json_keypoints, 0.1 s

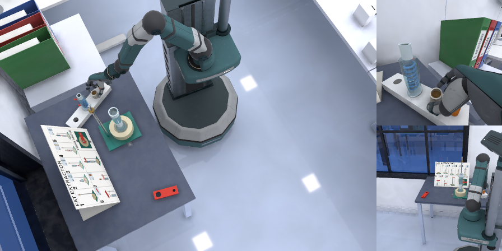R -8 -558 71, 40 -47 -79, -76 -65 0, 28, tips 15 17 124, 15 77 125, 7 43 74. Base. Camera 967 -401 1959, -31 11 -94, 37 93 -1
{"arm": {"points": [-55.3, -501.7, 165.9, 10.8, -542.5, 71.3, -26.0, -573.6, 71.2], "thumb": [15.3, 16.8, 124.0], "index": [15.5, 76.8, 125.4], "middle": [6.6, 43.3, 73.7]}, "base": [0.0, 0.0, 0.000]}

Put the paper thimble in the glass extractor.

{"arm": {"points": [-56.0, -501.2, 167.0, 7.9, -543.7, 72.3, -25.1, -571.5, 72.2], "thumb": [15.3, 21.8, 124.0], "index": [15.5, 71.8, 125.4], "middle": [6.6, 43.3, 73.8]}}
